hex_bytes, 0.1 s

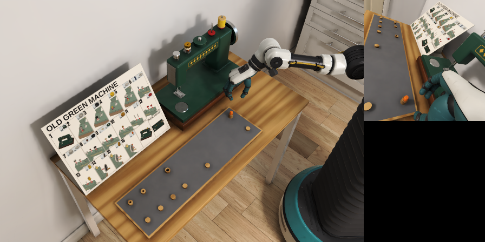R 222 1117 979, -3 99 -16, -98 -6 -17, 33, tips 15 23 125, 23 71 125, 6 71 125, -10 40 66, -21 39 59. Base. Camera 1222, 0 80 61, 100 0 0

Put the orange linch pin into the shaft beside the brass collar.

85A84985883B78D7B6A67800800800800800800800800800800800800800800800800800800
